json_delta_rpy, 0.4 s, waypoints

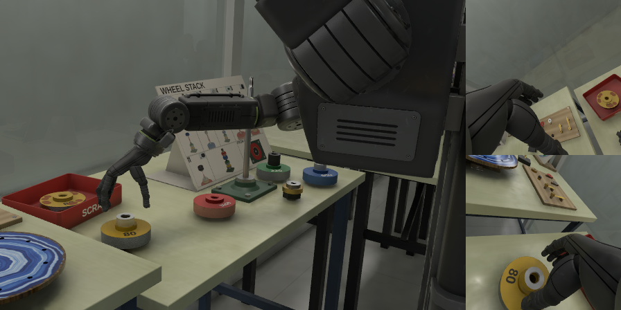R 509 -133 824, -13 11 -99, 89 45 -7, 68, tips 12 -1 105, 18 80 106, 3 79 106, -10 76 104, -23 78 91. L 566 -52 1225, 0 0 -100, -100 0 0, 81, tips 13 10 103, 18 -89 104, 3 -90 105, -11 -90 102, -24 -88 86. Base. Camera 18 728 1207, 29 -92 -27, -95 -31 5

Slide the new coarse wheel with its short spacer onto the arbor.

{"right": {"position": {"x": 14.8, "y": -4.2, "z": 6.9}, "rotation": {"roll": 13.0, "pitch": 13.2, "yaw": -0.7}, "grip": 0.99, "thumb": {"thumb_x": 0.0, "thumb_y": -5.6, "thumb_z": -0.9}, "index": {"index_x": 0.0, "index_y": 5.5, "index_z": -0.9}, "middle": {"middle_x": 0.0, "middle_y": 6.6, "middle_z": -1.0}, "ring": {"ring_x": 0.0, "ring_y": 9.6, "ring_z": -1.3}, "little": {"little_x": -0.6, "little_y": 7.4, "little_z": -3.5}}, "left": {"position": {"x": 0.2, "y": 0.4, "z": -0.1}, "rotation": {"roll": -0.1, "pitch": 0.0, "yaw": 0.0}}, "base": {"forward": 0.0, "left": -0.1, "turn_left": 0.0}}
